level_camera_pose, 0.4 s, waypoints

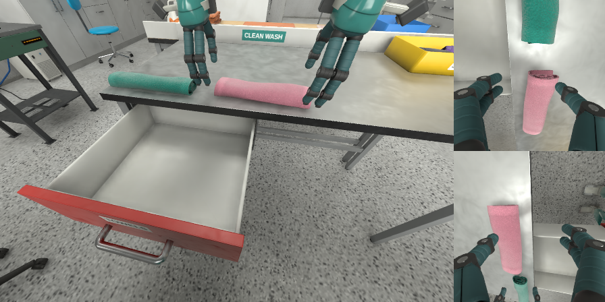R 173 137 322, -6 98 20, -20 19 -96, 103, tips 0 -60 146, 12 60 147, -12 59 147. L -46 150 419, 14 98 11, 21 -14 97, 87, tips 0 52 146, 12 -52 147, -12 -53 147. Base. Head 12 48. Camera 1038, 0 74 67, 100 0 0
R543534330494598520480519404103t500500500i500500500m500500500 L488538355514598511521486597087t500500500i500500500m500500500 B500500500 E500500

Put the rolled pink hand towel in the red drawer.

R543545350492599509479507402104t500499500m500501500 L504546362513599506521491597098t500506499i500495499m500496499 E500499
